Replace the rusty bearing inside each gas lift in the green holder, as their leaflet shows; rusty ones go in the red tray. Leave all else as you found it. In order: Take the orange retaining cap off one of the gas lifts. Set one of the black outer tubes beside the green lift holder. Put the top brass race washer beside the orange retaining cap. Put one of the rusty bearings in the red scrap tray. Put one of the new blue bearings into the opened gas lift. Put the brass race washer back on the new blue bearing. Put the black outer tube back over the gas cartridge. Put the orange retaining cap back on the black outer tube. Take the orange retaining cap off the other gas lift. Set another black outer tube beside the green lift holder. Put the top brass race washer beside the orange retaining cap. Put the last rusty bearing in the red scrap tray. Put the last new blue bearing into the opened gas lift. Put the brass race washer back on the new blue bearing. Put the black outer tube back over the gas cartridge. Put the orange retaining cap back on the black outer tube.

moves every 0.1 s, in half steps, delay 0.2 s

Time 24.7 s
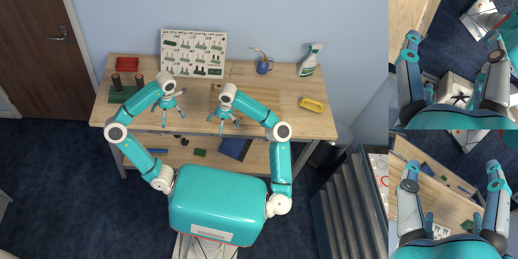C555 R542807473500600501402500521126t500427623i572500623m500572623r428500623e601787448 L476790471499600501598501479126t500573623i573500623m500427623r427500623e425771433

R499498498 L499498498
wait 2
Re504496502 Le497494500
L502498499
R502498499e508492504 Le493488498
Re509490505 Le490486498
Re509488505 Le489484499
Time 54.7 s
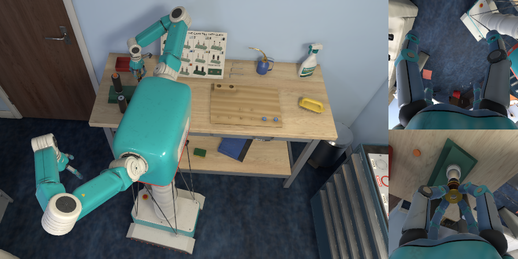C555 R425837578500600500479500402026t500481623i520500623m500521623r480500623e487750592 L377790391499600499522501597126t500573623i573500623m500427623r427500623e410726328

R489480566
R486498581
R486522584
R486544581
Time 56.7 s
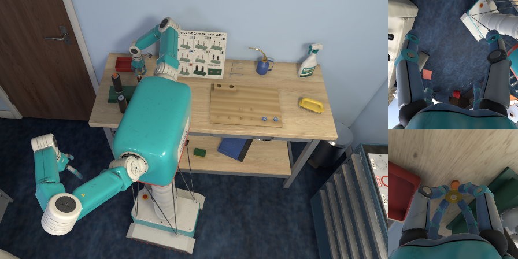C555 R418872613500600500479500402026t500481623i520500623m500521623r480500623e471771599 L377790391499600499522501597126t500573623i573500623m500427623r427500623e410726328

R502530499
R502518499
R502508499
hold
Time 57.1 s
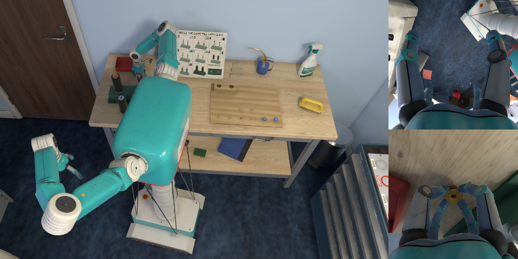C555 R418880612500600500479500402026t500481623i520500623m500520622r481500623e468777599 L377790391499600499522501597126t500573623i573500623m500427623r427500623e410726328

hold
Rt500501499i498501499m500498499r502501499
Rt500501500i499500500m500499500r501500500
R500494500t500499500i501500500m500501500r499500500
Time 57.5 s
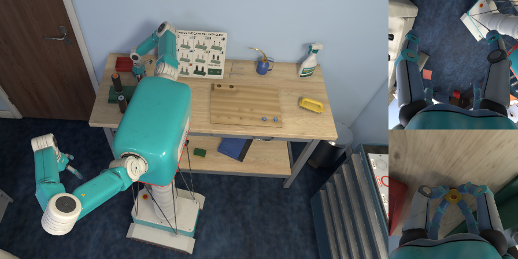C555 R419882612500600500479500402026t500481623i520500623m500520622r481500623e468778599 L377790391499600499522501597126t500573623i573500623m500427623r427500623e410726328

Rt500498500i502500500m500502500r498500500
Rt500496500i504500500m500503500r496500500
Rt500495500i505500500m500504500r495500500
Rt500492500i507500500m500507500r492500500
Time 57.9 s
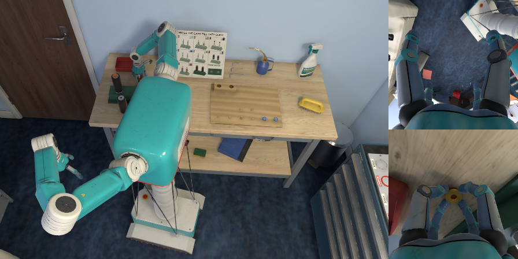C555 R418882612500600500479500402029t500479623i522500623m500522623r479500623e468777599 L377790391499600499522501597126t500573623i573500623m500427623r427500623e410726328

hold
hold
hold
hold
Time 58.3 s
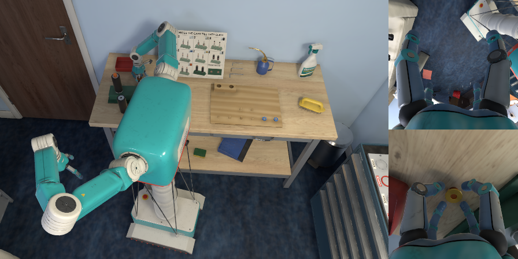C555 R418882612500600500479500402043t500471623i528500623m500528623r472500623e468777599 L377790391499600499522501597126t500573623i573500623m500427623r427500623e410726328

hold
R501492502
R501472502
R502450499
R500424497
R501404494
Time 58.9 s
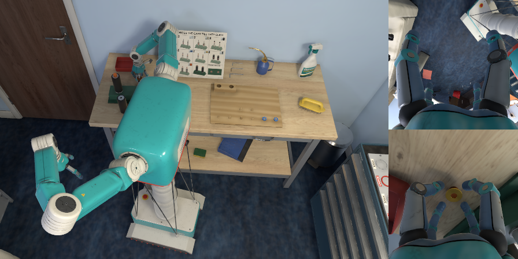C555 R418879612500600500479500402045t500471623i529500623m500529623r471500623e469776599 L377790391499600499522501597126t500573623i573500623m500427623r427500623e410726328

R502396490
R504396486
R506396479
R507398471
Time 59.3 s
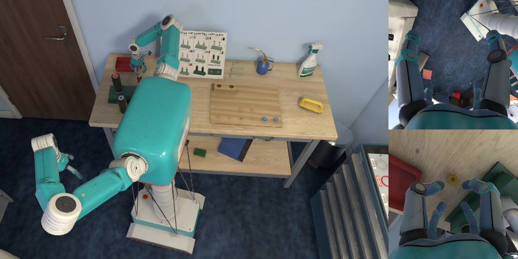C555 R419861611500600501479501402045t500471623i529500623m500529623r471500623e475764598 L377790391499600499522501597126t500573623i573500623m500427623r427500623e410726328

R508404460
R511414447
R514430432
R515450421
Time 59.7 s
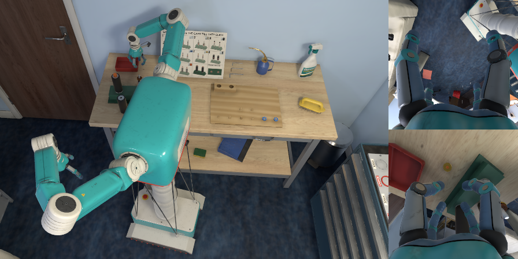C555 R420839605500600501478501402045t500471623i529500623m500529623r471500623e484753594 L377790391499600499522501597126t500573623i573500623m500427623r427500623e410726328

R516480415
R516506418
R512520439
R508526462
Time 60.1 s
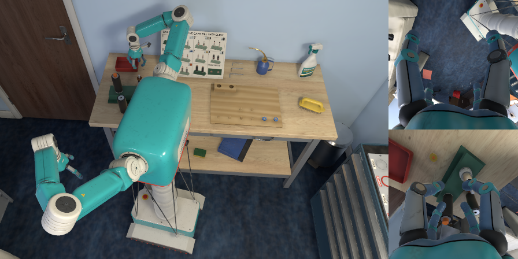C555 R423829588500600501478501402045t500471623i529500623m500529623r471500623e489747591 L377790391499600499522501597126t500573623i573500623m500427623r427500623e410726328

R505518483497500500500
hold
hold
R502496499
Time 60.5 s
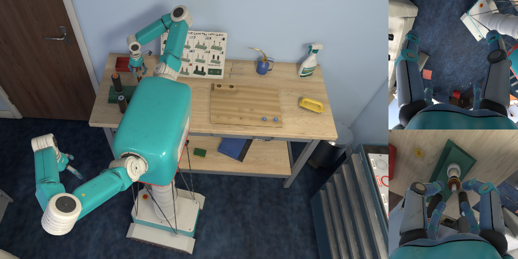C555 R425834578500600500478500402045t500471623i529500623m500529623r471500623e488748592 L377790391499600499522501597126t500573623i573500623m500427623r427500623e410726328

R502500499t500503499i497500500m500497500r503500500
R502516499t500506498i493500498m500493498r508500498
R502534499t500503500i498500500m500498500r503500500
R502540499t500505499i492500498m500493498r508500498
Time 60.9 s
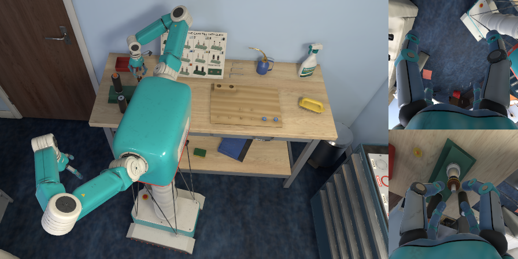C555 R425835578500600500478500402042t500472623i528500623m500528623r472500623e488748592 L377790391499600499522501597126t500573623i573500623m500427623r427500623e410726328

R503536500t500512495i483500493m500484493r517500493
R502520499t500498501i502500501m500502501r498500501
R502504499
Ri511500504m500511505r488500504
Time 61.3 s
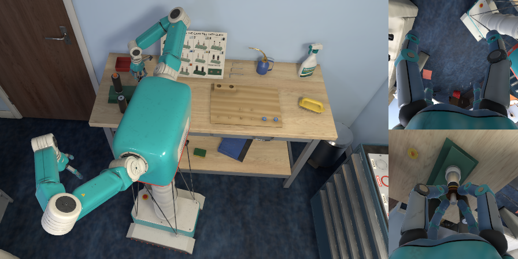C555 R425843578500600499478499402022t500482620i516500619m500517619r484500619e485752594 L377790391499600499522501597126t500573623i573500623m500427623r427500623e410726328

Ri505500502m500504502r494500502
R500498500t500504500i497500501m500497501r503500501
Rt500513500i488500500m500488500r512500500
Ri487500500m500487500r513500500
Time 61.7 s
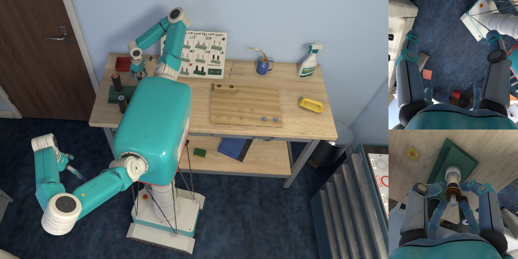C555 R425844578500600499479500402039t500474623i527500623m500526623r473500623e485752594 L377790391499600499522501597126t500573623i573500623m500427623r427500623e410726328

Rt500504499i494500498m500494498r506500498
Rt500503498i495500497m500494497r505500497
Ri496500497r504500497
Rm500495498
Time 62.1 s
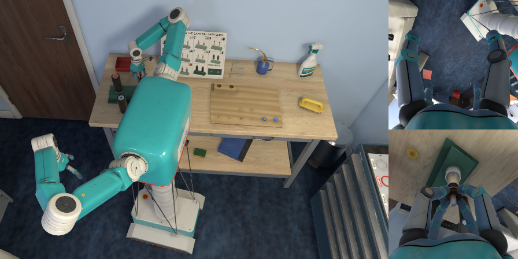C555 R425844578500600499479500402023t500483624i518500624m500519624r482500624e485752594 L377790391499600499522501597126t500573623i573500623m500427623r427500623e410726328

Ri496500499
R502494499
R502480499
R501462502
R501454502
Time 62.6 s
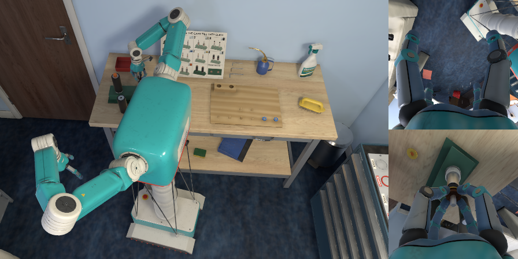C555 R425843578500600499479500402022t500483623i518500623m500518623r482500623e485752594 L377790391499600499522501597126t500573623i573500623m500427623r427500623e410726328

R498454501
R493466511501502502500
R485478525503504503500
R471484550505510506500
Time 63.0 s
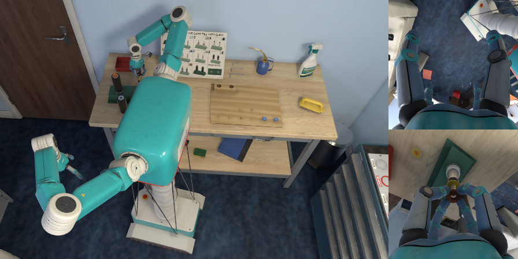C555 R425835578500600500478500402022t500483623i518500623m500518623r482500623e488748592 L377790391499600499522501597126t500573623i573500623m500427623r427500623e410726328

R459486570506514508500
R453490582508514509500
R450492587508514509500
R448498589508516509500
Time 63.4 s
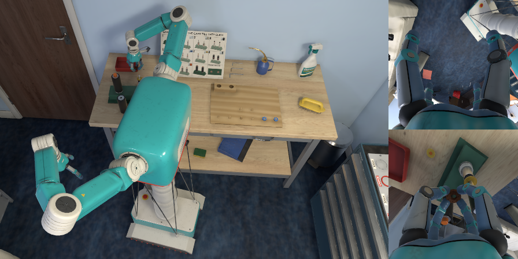C555 R419832588496600503472502404022t500483623i518500623m500518623r482500623e487749592 L377790391499600499522501597126t500573623i573500623m500427623r427500623e410726328

R449502586509516511500i496499498r503499499
R450510584509516511500
R451516586508516509500e455530511
R451522586509516508500
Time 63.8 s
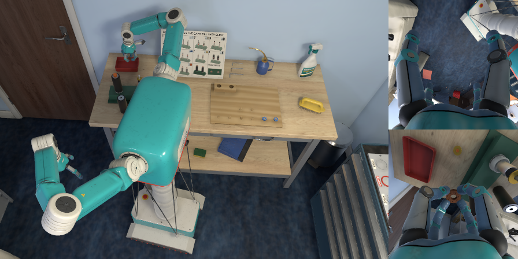C555 R407832608490599509461505408022t500483623i518500623m500518623r482500623e480755595 L377790391499600499522501597126t500573623i573500623m500427623r427500623e410726328

R450526582510514510500
R457540577509516511500
R458550573509516511500
R463564566510516510500
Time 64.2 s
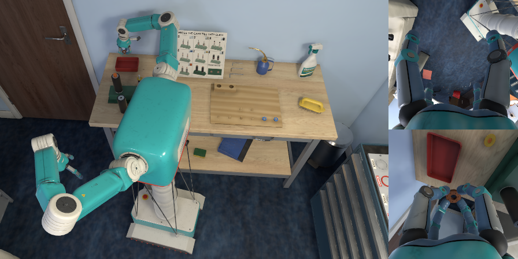C555 R396837627485597517450507414022t500483623i518500623m500518623r482500623e470762598 L376790391499600499522501597126t500573623i573500623m500427623r427500623e410727328

R467574555509516511500
R476584540508516509500
R486588527508514509500
R494574515506512508500
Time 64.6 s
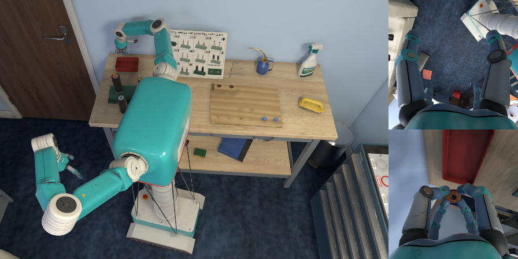C555 R387851642480595525439508421022t500483623i518500623m500518623r482500623e458774598 L376790391499600499522501597126t500573623i573500623m500427623r427500623e410727328

R499550506505508506500
R500524500
R502506499501502502500
hold
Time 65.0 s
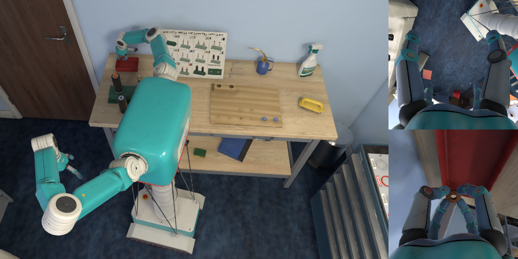C555 R385867646477592531432508427022t500483623i518500623m500518623r482500623e452785596 L376790391499600499522501597126t500573623i573500623m500427623r427500623e410727328

hold
hold
hold
R519504498496500495500
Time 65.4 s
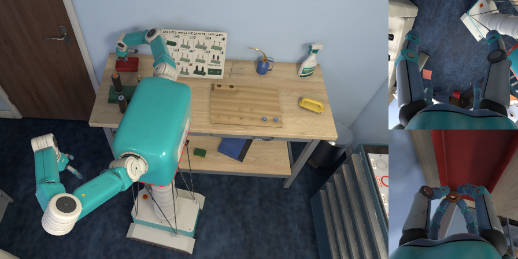C555 R385868646477592531432508427022t500483623i518500623m500518623r482500623e452786596 L377790391499600499522501597126t500573623i573500623m500427623r427500623e410727328

R536514497492500491500
R532532498491500492500i496499499m500496498r503499499
R519546498493500495500i496499499r503499499
R509546498497500497500i496499499r503499499
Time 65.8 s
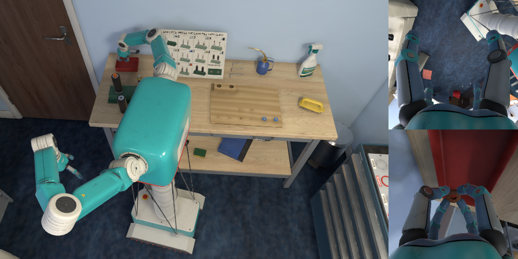C555 R389870646480594529432508427022t500483623i518500623m500518623r482500623e454786596 L376790391499600499522501597126t500573623i573500623m500427623r427500623e410727328

R503532500i496499498r503499499
R502516499i496499498r503499499
Ri497499498r503499499
Ri497499499r504499499
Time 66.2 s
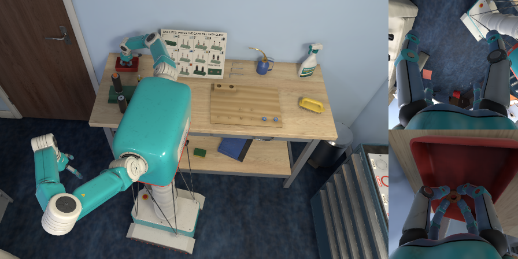C555 R391880645483595526432508427022t500483623i518500623m500518623r482500623e451793595 L376790391499600499522501597126t500573623i573500623m500427623r427500623e410727328

Ri497499499r504499499
Ri497499499m500497499r503499499
Rt500501500i499500500m500499500r501500500
Rt500499500i501500500m500501500r499500500
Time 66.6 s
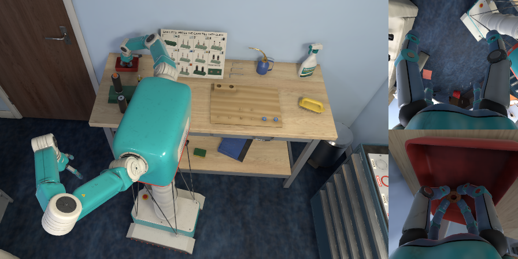C555 R391880645483595526432508427022t500483623i518500623m500518623r482500623e451794594 L377790391499600499522501597126t500573623i573500623m500427623r427500623e410727328

R501494502t500498500i502500500m500502500r497500500
Rt500496500i503500500m500503500r496500500
Rt500495500i504500500m500504500r495500500
Rt500495500i505500500m500504500
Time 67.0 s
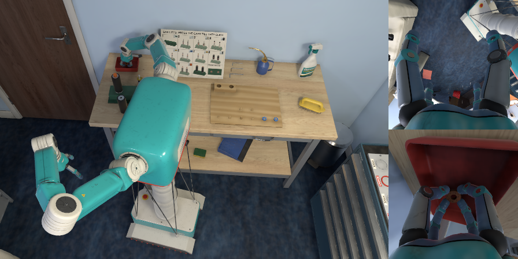C555 R391880645483595526432508427025t500482623i519500623m500520623r481500624e451794594 L377790391499600499522501597126t500573623i573500623m500427623r427500623e410727328

hold
Rt500498500
hold
hold
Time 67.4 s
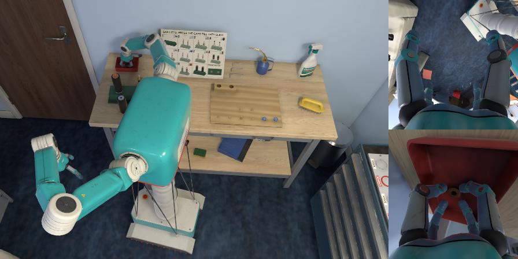C555 R391880646483595526432508427034t500476623i524500623m500524623r476500624e451794594 L377790391499600499522501597126t500573623i573500623m500427623r427500623e410727328

R502496499
R502490499
R502470499e504474507
R502448499500498500500
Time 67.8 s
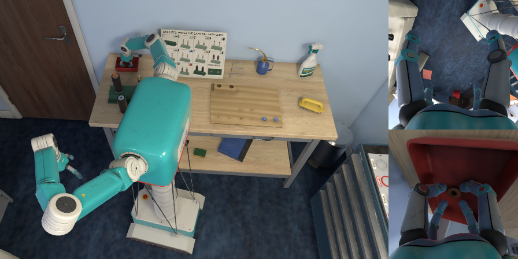C555 R391880645483595526432508427036t500475623i525500623m500524623r476500624e451793594 L377790391499600499522501597126t500573623i573500623m500427623r427500623e410727328

R509426492496490495500
R523416481492482491500
R543420467490478490500
R559432452488476489500
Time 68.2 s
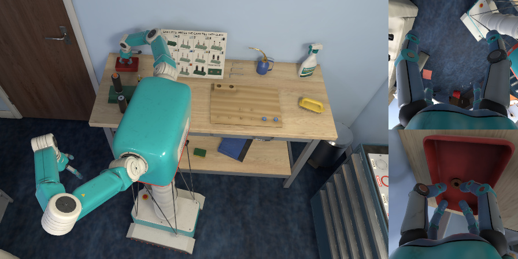C555 R392870645483595525435508425036t500475623i525500623m500524623r476500624e454785597 L376790391499600499522501597126t500573623i573500623m500427623r427500623e410727328

R571446442490474488500
R578460437490474488500
R581472434488474489500
R582480433488474489500
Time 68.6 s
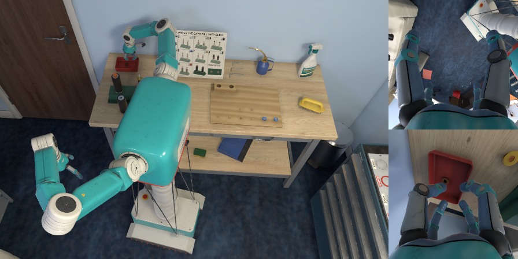C555 R404856635488598515450507414036t500475623i525500623m500524623r476500624e468771599 L377790391499600499522501597126t500573623i573500623m500427623r427500623e410726328

R582488433489474486500
R579492436489476486500
R564496448490482490500
R545498463492486494500
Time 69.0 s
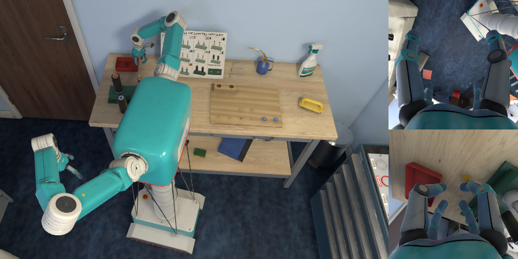C555 R422852620495600506468504405036t500475623i525500623m500524623r476500624e481759596 L377790391499600499522501597126t500573623i573500623m500427623r427500623e410726328

R525498480
R508496494499498498500
hold
hold
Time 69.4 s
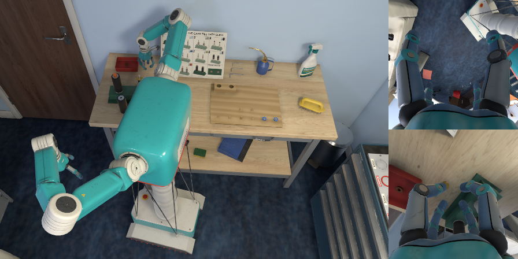C555 R432852611500600500478500402036t500475623i525500623m500524623r476500624e486753594 L377790391499600499522501597126t500573623i573500623m500427623r427500623e410726328

R500498503 L501496502 B500501498
B499501492
B498501483
B498501474
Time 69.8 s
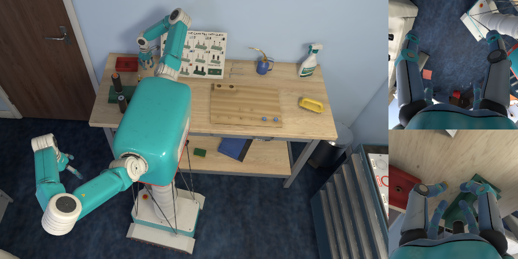C555 R432852611500600500479500402036t500475623i525500623m500524623r476500624e486753594 L377790391499600499522501597126t500573623i573500623m500427623r427500623e410726328

R506496501 B497500467
L501498502 B496499459
B496499452
R502498499 B496498445
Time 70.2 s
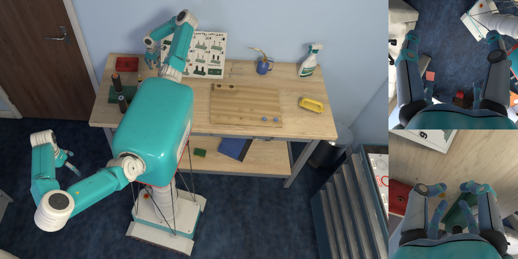C555 R445852612500600500472500404036t500475623i525500623m500524623r476500624e497753591 L374790396499600499529501596126t500573623i573500623m500427623r427500623e403726331

L500496500 B495497439
R503496500 B495495433
B495494426
B494493420
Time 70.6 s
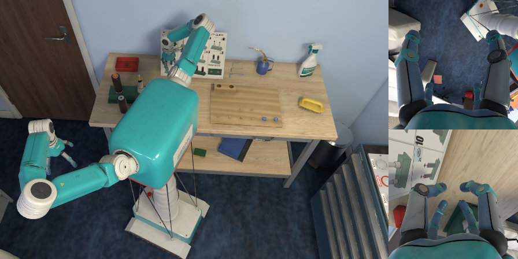C555 R471852611500600500457500409036t500475623i525500623m500524623r476500624e519753583 L368790409499600499543501590126t500573623i573500623m500427623r427500623e387726340

B493492416
R503496497 L502498499 B493490412
B494488409
B495486405
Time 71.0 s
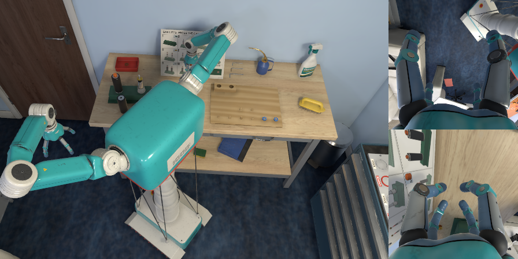C555 R507852604500600500440500420036t500475623i525500623m500524623r476500624e548753566 L363790428499600500561501579126t500573623i573500623m500427623r427500623e368726356

B495485406
B494484409
B494482413
B494480415
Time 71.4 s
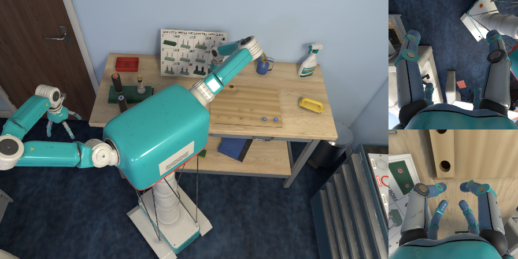C555 R545852588500600500422500437036t500475623i525500623m500524623r476500624e575753540 L363790451499600500578501562126t500573623i573500623m500427623r427500623e350726381

L501496502 B495478420
B495477425
B495476432
R497496500 B495474443
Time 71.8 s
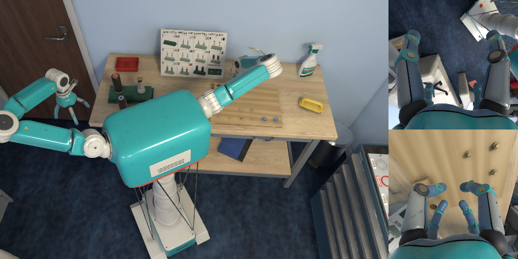C555 R575852565500600500410500456036t500475623i525500623m500524623r476500624e594753512 L367790472499600500590501543126t500573623i573500623m500427623r427500623e339726406

R498496501 B495472450
B495471457
L500498500 B495470466
B495469475
